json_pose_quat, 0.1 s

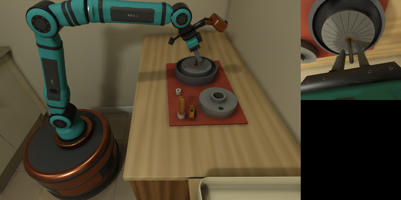R 831 -277 107, 39 -14 -91, 34 94 0, 32. Camera 365 -933 567, 21 70 -68, 93 -36 -9
{"arm": {"position": [0.831, -0.277, 0.107], "rotation": [0.209, 0.166, 0.963, -0.037], "gripper": 0.032}}

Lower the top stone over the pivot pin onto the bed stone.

{"arm": {"position": [0.811, -0.280, 0.145], "rotation": [0.208, 0.171, 0.962, -0.037], "gripper": 0.072}}
